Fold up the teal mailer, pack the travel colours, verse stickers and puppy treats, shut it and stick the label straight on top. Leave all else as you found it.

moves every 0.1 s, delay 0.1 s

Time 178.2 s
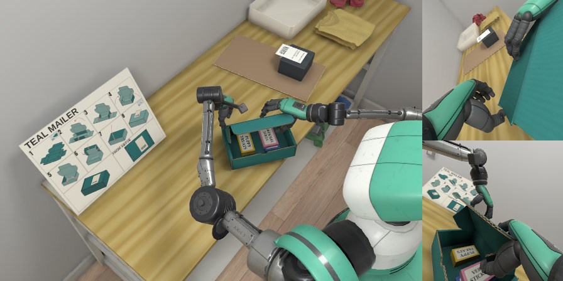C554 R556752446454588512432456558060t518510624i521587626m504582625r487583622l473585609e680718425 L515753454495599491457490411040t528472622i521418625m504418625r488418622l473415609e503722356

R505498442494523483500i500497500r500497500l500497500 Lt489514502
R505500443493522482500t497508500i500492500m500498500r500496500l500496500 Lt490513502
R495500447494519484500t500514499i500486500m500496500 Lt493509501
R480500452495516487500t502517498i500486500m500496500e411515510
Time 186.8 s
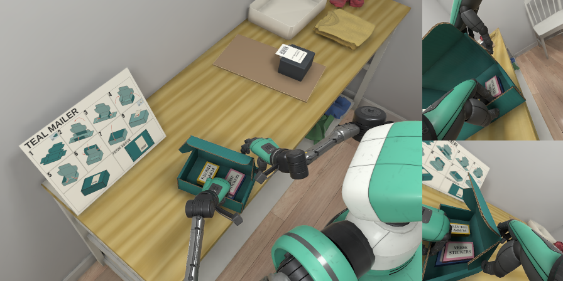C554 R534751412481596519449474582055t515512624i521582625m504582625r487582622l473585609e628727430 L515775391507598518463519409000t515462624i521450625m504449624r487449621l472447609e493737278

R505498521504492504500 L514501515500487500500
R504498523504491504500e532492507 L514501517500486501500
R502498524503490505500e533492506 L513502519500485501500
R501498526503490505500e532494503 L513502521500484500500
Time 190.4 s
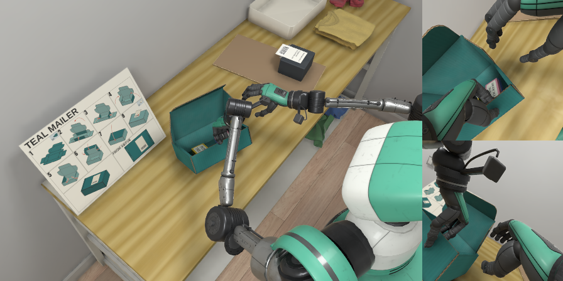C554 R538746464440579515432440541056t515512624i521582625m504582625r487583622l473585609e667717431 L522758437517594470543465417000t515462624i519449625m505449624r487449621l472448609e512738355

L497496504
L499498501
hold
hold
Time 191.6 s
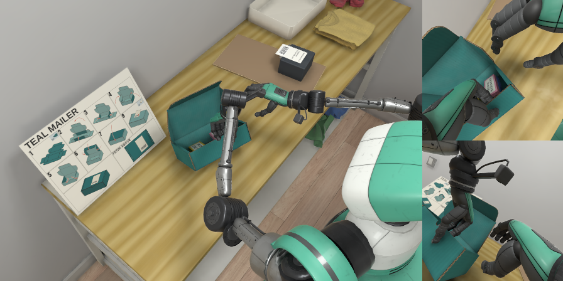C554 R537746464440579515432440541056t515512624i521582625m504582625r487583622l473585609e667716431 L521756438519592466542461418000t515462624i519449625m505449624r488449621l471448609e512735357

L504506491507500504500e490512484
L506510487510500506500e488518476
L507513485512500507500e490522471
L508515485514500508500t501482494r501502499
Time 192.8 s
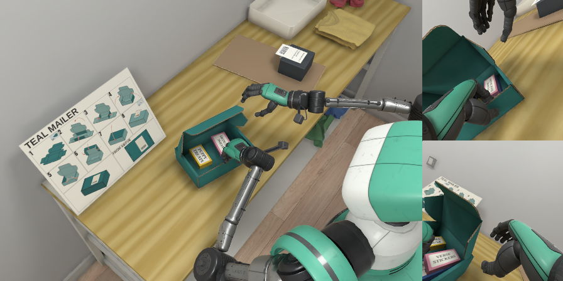C554 R538746464440579515432440541056t515512624i521582625m504582625r487583622l473585609e667716431 L528773427493599514546516412000t515462624i519449625m505449624r488449622l472448609e505755325

L501504497503500502500
Lt502482493i501513495r500501500l499501500
hold
hold
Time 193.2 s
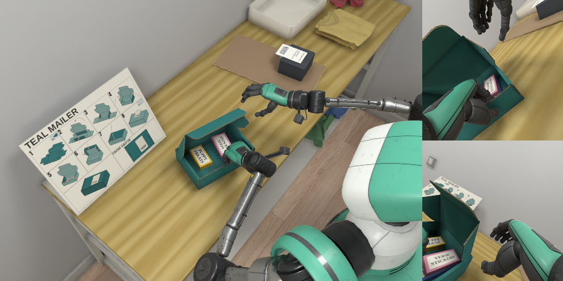C554 R537746464440579515432440541056t515512624i521582625m504582625r487583622l473585609e667716431 L528774426491598517545519413000t516462624i522449626m505449624r488449622l471449609e505755323

Rt500501500r500496500l500496500 Lt500491497i499506498m500502499
Rt501509499i500496500m500498500 Lt499500500i499500500m500499500r500500499l501500500
Rt500502500i500498500r500498500l500499500 Lt499501500i498499500r500499500l500499500
Rt500506500i500496500m500498500r500499500l500499500 L500499500t500501500i499498500m500498500r500498500l500498500
Rt501514498i500491499m500495499 Lt500501500i499497500m500498500r500497500l500497500
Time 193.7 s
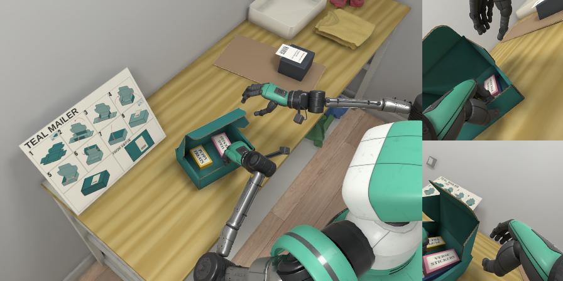C554 R538746464440579515432440541049t515516624i521580625m504581625r487579622l473582610e667716431 L528774426491598517545519413002t515464625i520447626m505447624r488448622l471448609e505755323

Rt500501500i500499500m500499500l500499500 Lt500502499m500497500r500496500l500496500
Rt500494500m500499500 Lt500508499i500490499m500491500r500492500l500489500
Rt499491501i500504501 Lt500512499i501486499m500486500r500487500l500486500
Lt500516500i501482499m500486500r500484500l500483500
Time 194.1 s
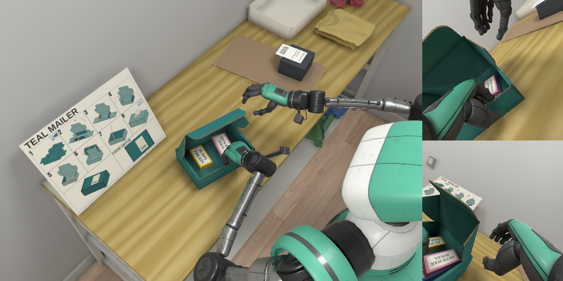C554 R538746464440579515432440541047t515517624i521578625m504578625r487579622l473581609e667716431 L528774426491598517545519413018t515471624i520438625m505438624r488439622l472437609e505755323

Lt500514500i501484500m500484501r500482500l500486500
Lr500489500l500488500
Lt500504500r500493500l501492500
hold
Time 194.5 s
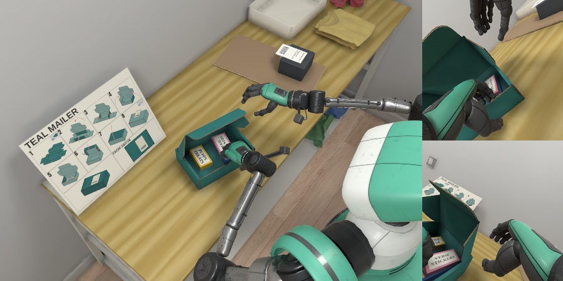C554 R538746464440579515432440541048t515516624i521579626m504578625r487579622l473581609e667716431 L528774426491598517545519413047t515485624i521422625m504423625r488422622l472420610e505755323

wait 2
L500499500
L500494500
L501487499
L501481499
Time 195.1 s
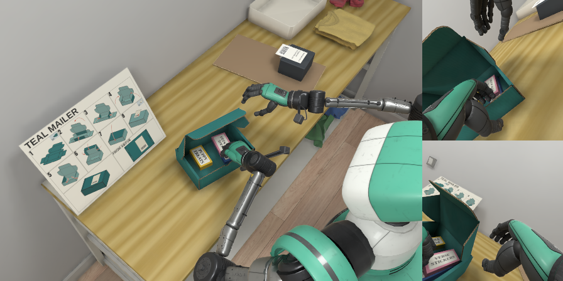C554 R537746464440579515432440541048t515516624i521579626m504578625r487579622l473581609e667716431 L528772426491598517545519413048t515485624i521422625m504422625r488421622l473419610e505755324

L501480499
R499500500 L497475492501500500500
R496500500500500499500 L490469479e485491489
R494500499499499498500 L479470470504502500500e477488472
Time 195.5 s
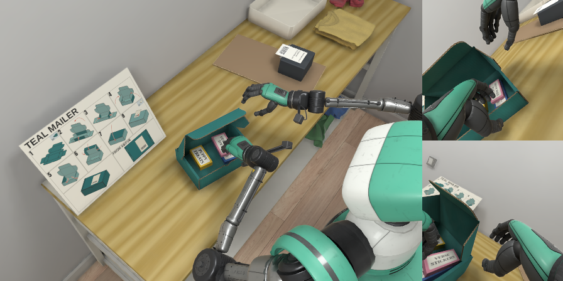C554 R537746464440579514432440542048t515516624i521579626m504578625r487579622l473581609e666716432 L527762424491598518545520413048t515485624i521422625m505422625r488421622l473419610e502752323

R493500499499499497500 L467479468507504501500
R492500499500499497500 L459488468509506501500
R493499499500499498500 L456491468510507501500
R494500499500499498500 L455492469511507502500
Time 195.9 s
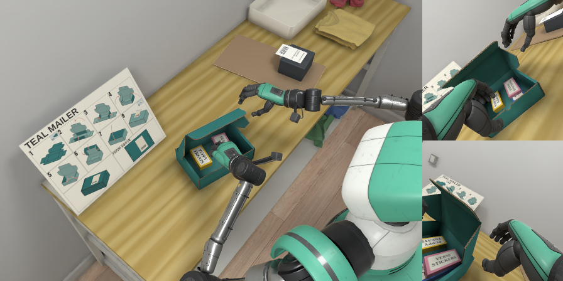C554 R534746463443581513429443541048t515516624i521579626m504578625r487579622l473581609e663714433 L513754410491595529539530413048t515485624i521422625m505422625r488421622l473419610e492744298

R494500499499499498500 L455491469511506502500
R494500499499499498500 L461491476509506501500e488435443
R495500499 L471493487507507500500
R497500499500499499500 L475495495505506500500
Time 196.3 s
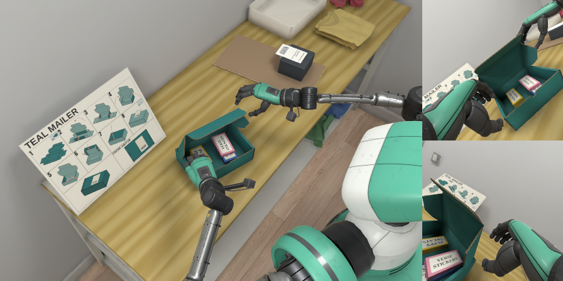C554 R531746463445583511426446540048t515516624i521579626m504578625r487579622l473581609e660712434 L495751399493590543530543415048t515485624i521422625m505422625r488421622l473419610e487720273

R498500500 L477495498505506500500e498466488
R497500499 L477494500505505500500e496464496
R497500498500500499500 L479494506504506500500
R498500498 L483496513503508499500
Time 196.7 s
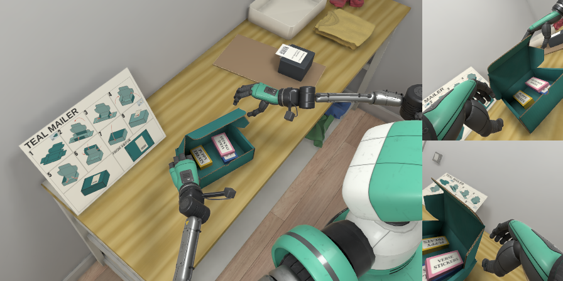C554 R530747462445583511426446540048t515516624i521579626m504578625r487579622l473581609e658711435 L485749399497587549523549416048t515485624i521422625m505422625r488421622l473419610e484701273

R498500499 L484496516502509499500
R498501498 L483496516502509498500
R497500497 L481494521503509499500
R497499495500499499500 L479494530503509499500
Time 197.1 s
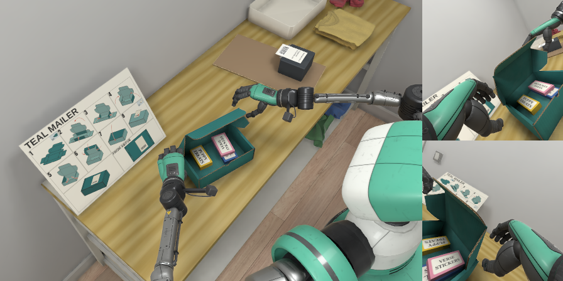C554 R529747462446583511425447540048t515516624i521579626m504578625r487579622l473581609e658711435 L478747406506585552513551415048t515485624i521422625m505422625r488421622l473419610e481689283

R497500495 L487495538502507498500
R497500495500500500500 L505496541502504499500
R498500496 L515498533
R499500497 L510498516
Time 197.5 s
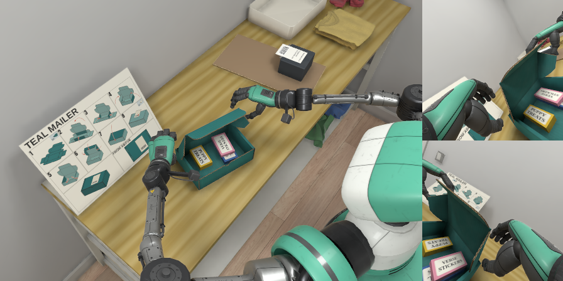C554 R528747459447584510425447539048t515516624i521579626m504578625r487579622l473581609e657712435 L476746422513584553506553415048t515485624i521422625m505422625r488421622l473419610e478688300

L502498503500499500500
hold
R500499500
hold
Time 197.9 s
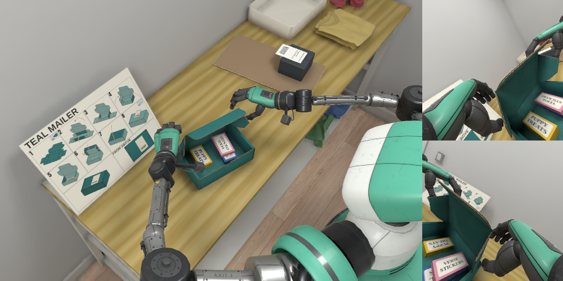C554 R528747459446584511425447539048t515516624i521579626m504578625r487579622l473581609e656712435 L477745424512584553506553415048t515485624i521422625m505422625r488421622l473419610e478688300

hold
Re500500500 Le499506497
hold
hold
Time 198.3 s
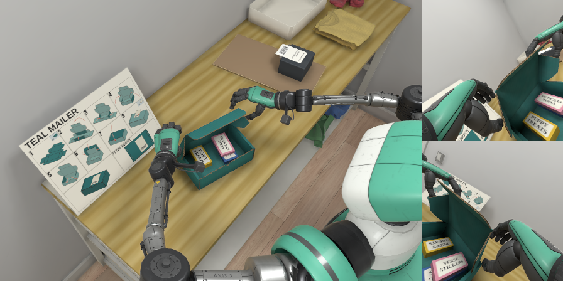C554 R528747459446584511425447539048t515516624i521579626m504578625r487579622l473581609e657712435 L477745424512584553506553415048t515485624i521422625m505422625r488421622l473419610e478690300

Re500500500 Le499505498
hold
hold
Re500499500 Le499506497
